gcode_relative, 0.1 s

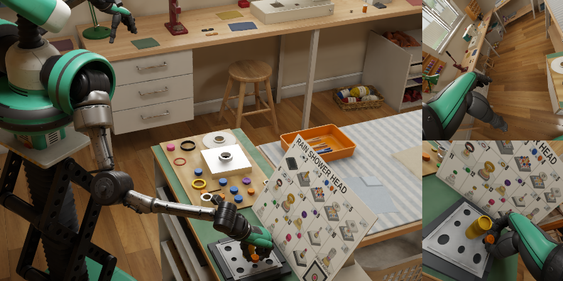R 99 -749 65, 0 1 -100, 86 -51 -1, 18, tips 15 30 124, 24 62 125, 6 62 126, -10 42 58, -22 41 53. L 453 88 404, 0 0 -100, -100 0 0, 96, tips 15 12 123, 21 -106 124, 4 -106 125, -13 -107 122, -28 -104 102. Base. Camera -844 -1313 1189, 66 50 -56, 61 -80 0

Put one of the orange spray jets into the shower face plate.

T1 G91 G1 X-0.8 Y0.2 Z-0.7 A0.0 B0.0 C0.0 S2.5
T1 M100 (thumb) 1.0 0.3 -0.2
T1 M100 (middle) 0.1 -1.3 -1.2
T1 M100 (little) 0.8 0.0 -1.0
